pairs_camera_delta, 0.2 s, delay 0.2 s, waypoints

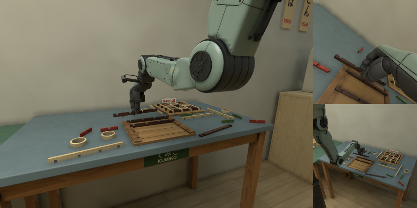R -100 28 783, -3 95 31, -37 -30 88, 4, tips 19 44 149, 31 67 150, 8 69 150, -13 50 71. Base. Camera 278, 0 -98 -22

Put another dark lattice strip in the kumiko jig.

position x=+78 y=+18 z=-69 rotation rx=+6.4 ry=+1.9 rz=+2.3 grip=-4 thumb thumb_x=+1 thumb_y=+6 thumb_z=-2 index index_x=-1 index_y=-3 index_z=-1 middle middle_x=+0 middle_y=-3 middle_z=-1 ring ring_x=+0 ring_y=+0 ring_z=+0 | base forward=+0 left=+0 turn_left=+0.0
